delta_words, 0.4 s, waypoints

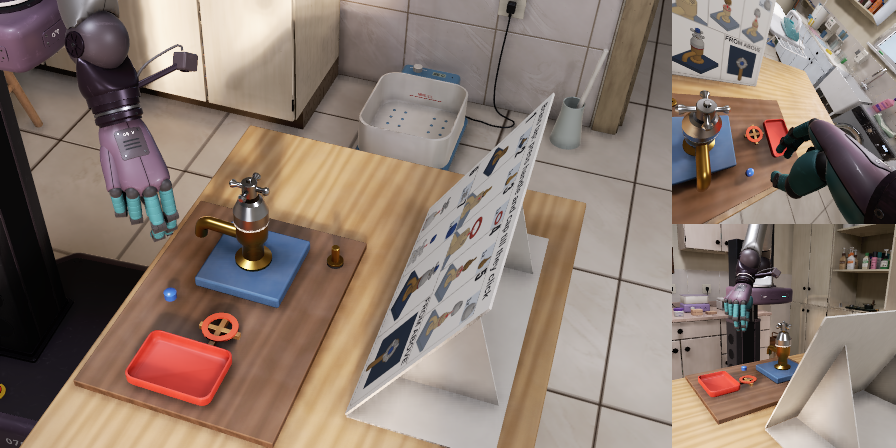R -219 785 854, 0 100 0, 44 0 -90, 26, tips 15 26 125, 24 67 125, 6 67 126, -10 40 66, -21 39 60. Camera 946, 1 68 73, 100 -2 0

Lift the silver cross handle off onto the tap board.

R up 64 away 1 open 1t500500500i500500500m500500500r500500500l500500500
